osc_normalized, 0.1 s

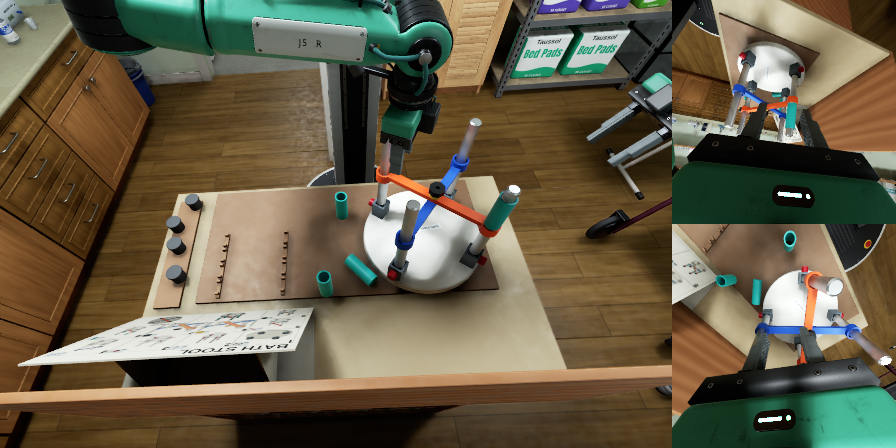R 510 20 339, 0 1 -100, -86 51 0, 46. L 516 398 315, 8 -64 -76, 99 13 0, 50. Base. Camera 916 -107 766, -54 0 -84, 8 100 -5

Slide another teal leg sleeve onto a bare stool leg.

[-0.081, -0.155, -0.038, 0.015, 0.007, 0.035, 0.17, 0.000, 0.000, 0.000, 0.000, 0.000, 0.000, 0.10, 0.000, 0.000, 0.000]
